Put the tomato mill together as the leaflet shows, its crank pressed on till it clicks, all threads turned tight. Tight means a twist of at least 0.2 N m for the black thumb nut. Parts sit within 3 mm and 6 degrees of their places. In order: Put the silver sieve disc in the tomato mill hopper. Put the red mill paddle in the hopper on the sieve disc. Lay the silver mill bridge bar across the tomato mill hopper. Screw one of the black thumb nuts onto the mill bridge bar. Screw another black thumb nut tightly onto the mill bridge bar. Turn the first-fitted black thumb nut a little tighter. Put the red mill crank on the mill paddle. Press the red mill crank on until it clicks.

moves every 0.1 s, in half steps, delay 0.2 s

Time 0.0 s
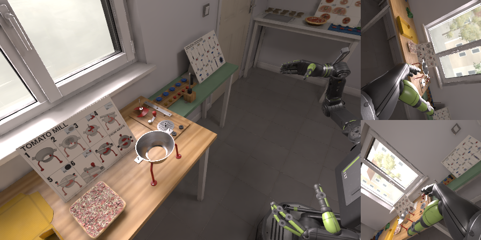C545 R627623452415504447447497585096t515488623i521606624m504606625r487607622l472604602e712692465 L572628307472491596590463523096t515512623i521394624m504394625r487393622l472396602e597692238

hold
R500496500 L500496500
R500488500e500488500 L500488500e500488500
R500474500e500476500 L498476499e499476502
R498464499e500464500 L498464499e500466500
R498456499e502456501 L498456499e502454496
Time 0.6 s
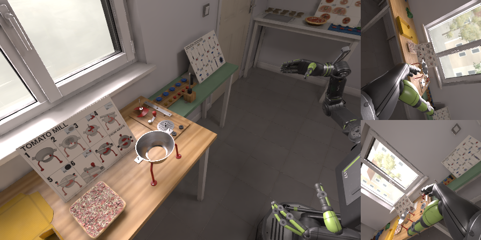C545 R627620452415504447447497585096t515488623i521606624m504606625r487607622l472604602e712689466 L572625307472491596590463523096t515512623i521394624m504394625r487393622l472396602e597689238

R499450502e504448502 L500450500e501448494
R499454502e504454502 L500454500e499454497
R498462499e500464500 L500462500e500464500
R498464499e498466499 L499464502e499464502
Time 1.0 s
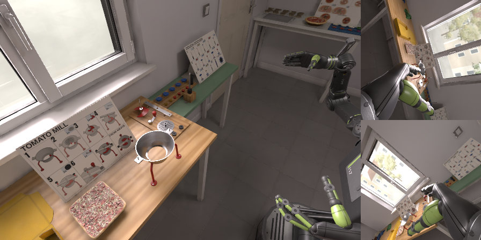C545 R627610453415504447447497585096t515488623i521606624m504606625r487607622l472604602e713679466 L572615307472491596590463523096t515512623i521394624m504394625r487393622l472396602e597679237

R500460500e500462500 L499460502e500462500
R500458500e500458500 L500458500e500458500
R501460498e500462500 L501460498e500462500
R500464500e498466499 L498464499e499466502
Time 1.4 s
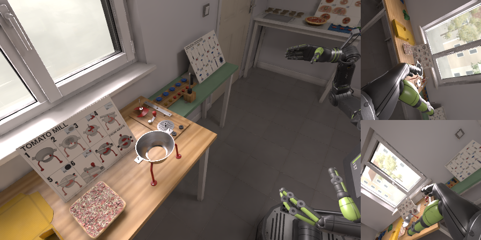C545 R627602453415504447447497585096t515488623i521606624m504606625r487607622l472604602e713670466 L572606307472491596590463523096t515512623i521394624m504394625r487393622l472396602e597670237

R498462499e500464500 L498462499e500464500
R498462499e500464500 L500462500e500464500
R500462500e500462500 L500462500e500464500
R500462500e500464500 L500462500e500464500
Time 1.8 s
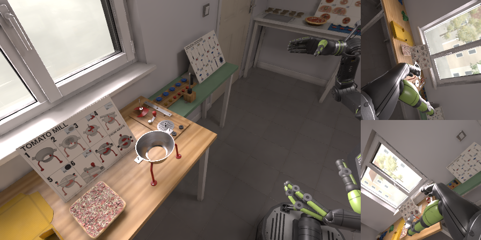C545 R627593452415504447447497585096t515488623i521606624m504606625r487607622l472604602e713662466 L572598307472491596590463523096t515512623i521394624m504394625r487393622l472396602e597662237

R500462500e498464499 L501462498e500464500
R501460498e500462500 L501460498e500462500
R501460498e500462500 L500462500e500462500
R500462500e500464500 L500464500e499466502
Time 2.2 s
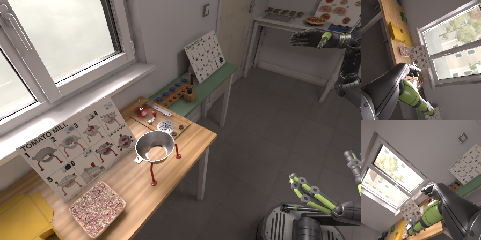C545 R627584452415504447447497585096t515488623i521606624m504606625r487607622l472604602e713654466 L572589307472491596590463523096t515512623i521394624m504394625r487393622l472396602e597653237

R500468500e496470498 L500468500e500472504
R500476500e493482496 L500476500e498482508
hold
hold
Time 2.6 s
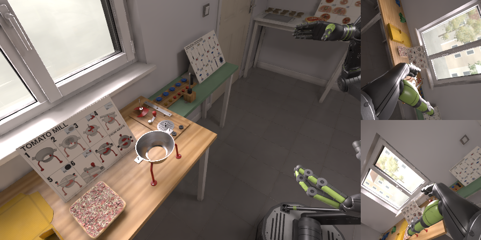C545 R627578453415504447447497585096t515488623i521606624m504606625r487607622l472604602e712648465 L572583307472491596590463523096t515512623i521394624m504394625r487393622l472396602e597647238

L501498498
hold
hold
hold
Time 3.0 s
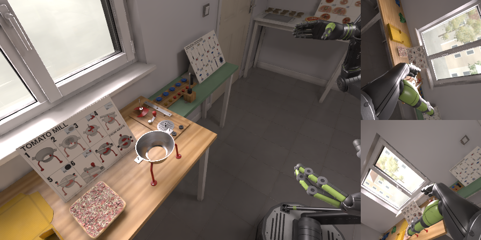C545 R627578453415504447447497585096t515488623i521606624m504606625r487607622l472604602e712648465 L572583307472491596590463523096t515512623i521394624m504394625r487393622l472396602e597647238

B503501500
B509504500
R498498499 B517507500
B524511500
B531514500
